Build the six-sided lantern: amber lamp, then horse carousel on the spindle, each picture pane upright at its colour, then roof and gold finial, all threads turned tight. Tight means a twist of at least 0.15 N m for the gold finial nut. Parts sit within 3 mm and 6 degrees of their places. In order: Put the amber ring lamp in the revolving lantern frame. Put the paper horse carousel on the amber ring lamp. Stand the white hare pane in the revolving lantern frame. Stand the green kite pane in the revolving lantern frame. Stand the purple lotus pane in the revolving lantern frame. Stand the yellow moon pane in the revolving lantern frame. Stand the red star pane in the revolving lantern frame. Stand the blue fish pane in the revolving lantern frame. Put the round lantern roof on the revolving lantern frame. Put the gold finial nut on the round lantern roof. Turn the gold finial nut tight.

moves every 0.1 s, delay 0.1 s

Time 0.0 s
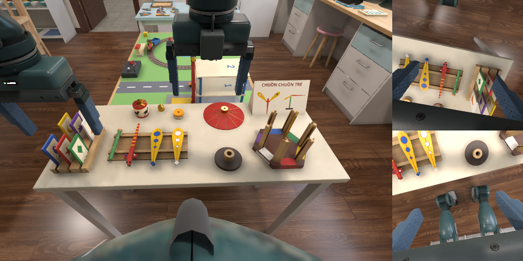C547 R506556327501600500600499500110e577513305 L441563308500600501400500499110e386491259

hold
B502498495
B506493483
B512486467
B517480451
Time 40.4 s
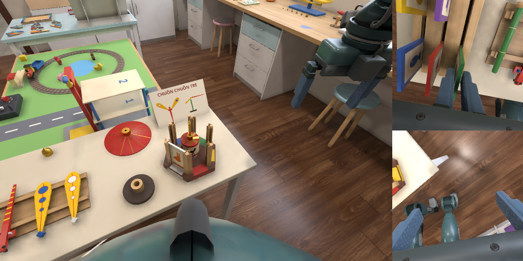C547 R569566327500600500600500500110e621527276 L354609265500600500590500543005e378554194

hold
hold
L500499500
L500492500
L501481500
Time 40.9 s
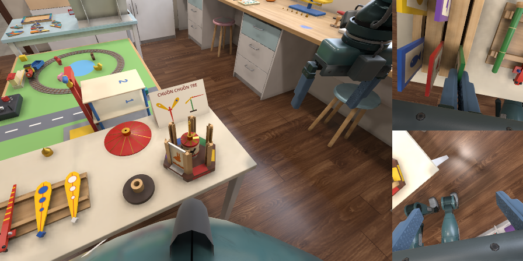C547 R569566327500600500600500500110e621527276 L354608265500600500590500543004e378553194

L505468503500499500500e498499503
L513459508500498500500e495491505
L528462518500496500500e490480511
L544472527499495500500e486476517
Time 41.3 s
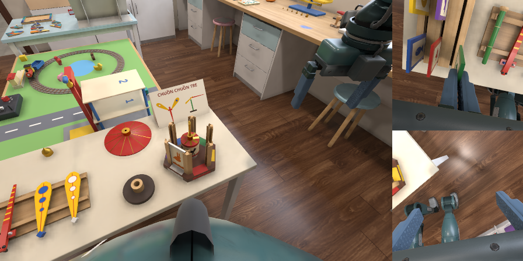C547 R569566328500600500600500500110e621527276 L360593269499600501589500545004e376549196

L553480533499495500500
L556482535500495499500
L556483534500495499500
L556483534500495499500
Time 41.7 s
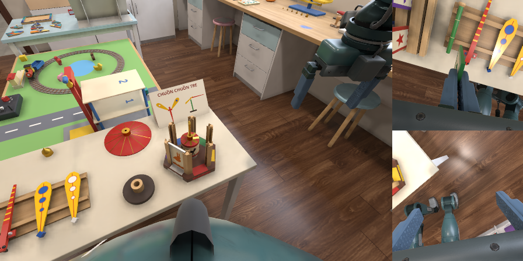C547 R569566327500600500600500500110e621527276 L380586280499600500586501551004e370544205

L557483534500494499500
L556483534501494499500
L556482534501495500500
L556482534500495500500
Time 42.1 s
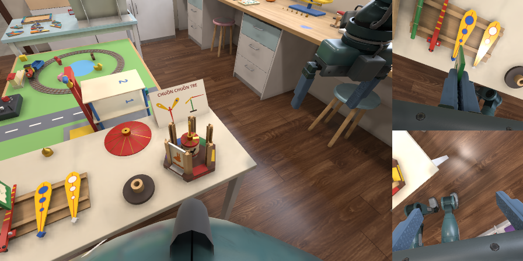C547 R569566327500600500600500500110e621527276 L407578296499600500581501558004e365538237

L555483534500494499500e511482571
L556483534500494499500e518477569
L557482535501494500500e525476567
L556483534501495500500e532479563
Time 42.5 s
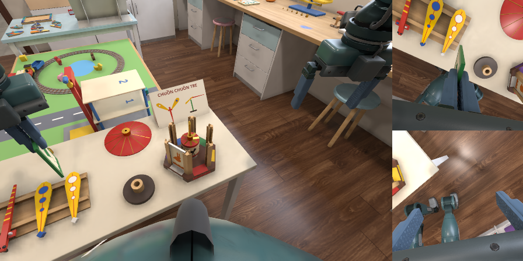C547 R569566327500600500600500500110e621527276 L431570310499600499576501565004e372530266

L556485534501495499500e537480557
L557487534500495499500
L558490535500495500500
L559493535500495500500
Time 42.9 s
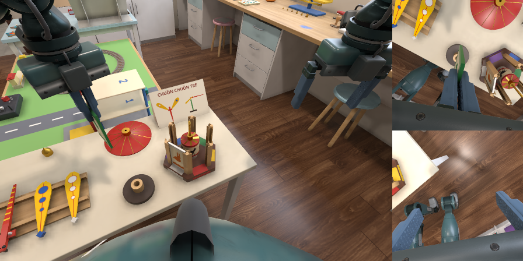C547 R569566327500600500600500500110e621527276 L454564324499600499571501570004e390522289

L558496535501494500500
L558499535501494499500
L557501535501495499500
L557501535501495500500
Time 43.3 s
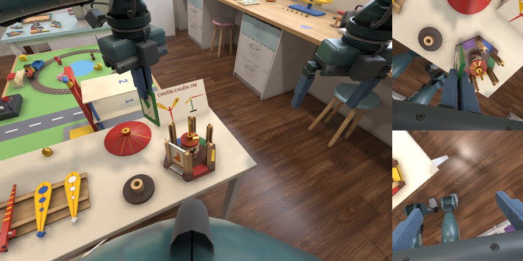C547 R569566327500600500600500500110e621527276 L476563336500600499566501575004e407519301

L557502535501495500500
L553505533501495500500
L540519526501496500500
L526533517501496500500
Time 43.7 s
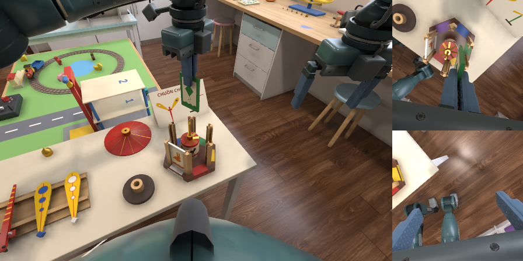C547 R569566327500600500600500500110e621527276 L499565350499600499560501580004e434519309

L513536510501497499500
L504531505501498499500
L500517501500499500500
L499506500
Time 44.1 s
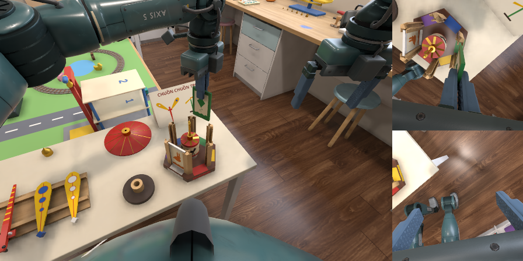C547 R569566327500600500600500500110e621527276 L505578353500600500557500582004e443526311

hold
hold
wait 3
L499500500
hold
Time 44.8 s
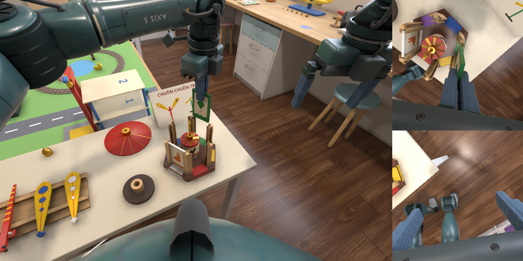C547 R569566327500600500600500500110e621527276 L505578353500600500557500582004e443527311

hold
hold
L501502500
L502505499501500500500
L501508499
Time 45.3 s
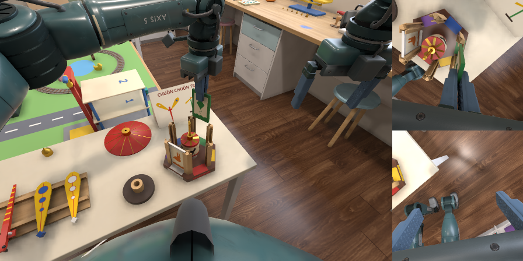C547 R569566327500600500600500500110e621527276 L505579353500600500557500582004e443527311

L500511500
L500518500
L501526500
L500534500
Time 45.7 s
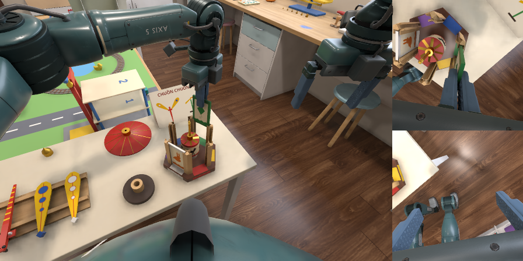C547 R569566327500600500600500500110e621527276 L505585353500600500557500582004e442529312

L500539500
L500536499
L500531499
L500521500
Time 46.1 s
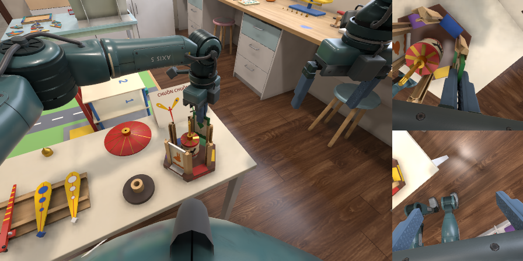C547 R569566327500600500600500500110e621527276 L505602353500600501557500582004e442538312

L500514500
L500508500
L500504500
hold
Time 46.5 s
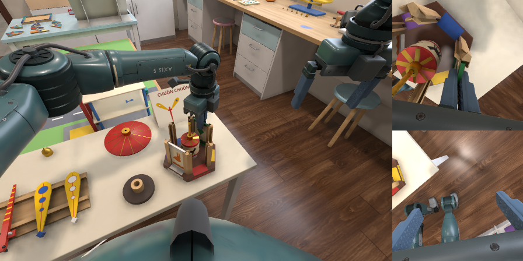C547 R569566327500600500600500500110e621527276 L505606353500600500557500582004e443541312

hold
L500501500500500500516
hold
hold
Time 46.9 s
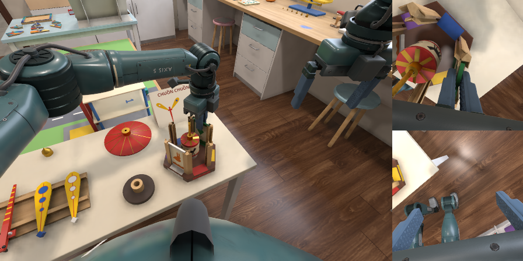C547 R569566327500600500600500500110e621527276 L505606353500600500557500582012e443541312

hold
L500498500
L500490500
L499478500500501500500
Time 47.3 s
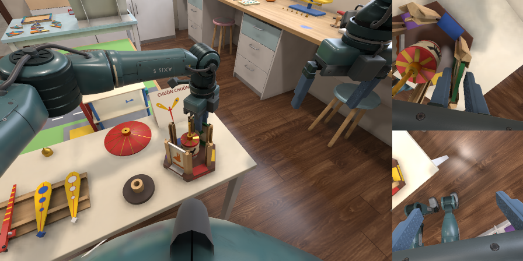C547 R569566327500600500600500500110e621527276 L505605353500600500557500582020e443540312

L497461500500502500500
L492450497500503500500
L479450491500504500500
L464460485500504500500
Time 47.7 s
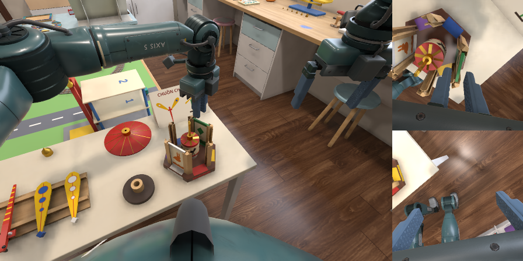C547 R569566327500600500600500500110e621527276 L501586351500600501560499580020e437530311

L450480479499505500500
L442496476499505500500e440494484
L438506474499505500500e438498478
L437508472499505500500
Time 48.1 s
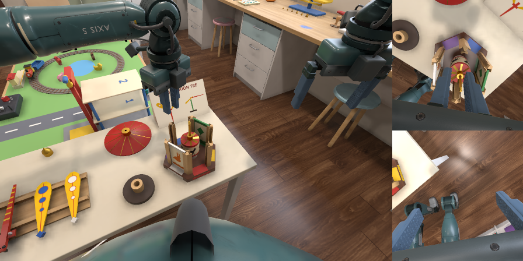C547 R569566327500600500600500500110e621527276 L478582342500600501566499575020e412527305

L437509472499505500500
L438509473500505500500
L437510473500506501500
L437509473499506501500
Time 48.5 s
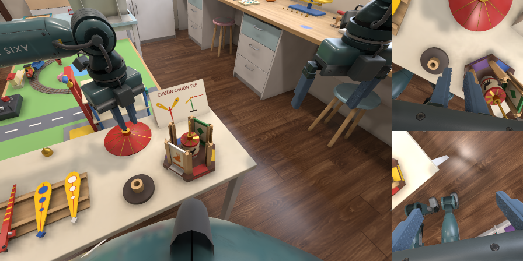C547 R569566327500600500600500500110e621527276 L455585333501600501570499571020e394529294

L437509473499505500500
L438509473499505500500
L437508473499505501500
L437508473499505501500
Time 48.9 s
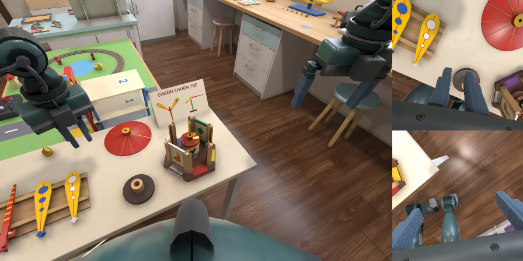C547 R569566327500600500600500500110e621527276 L429588322500600501576499565020e375533273

L438508473500505500500
L438508473500505500500
L438508474500505500500
L437508473499505501500
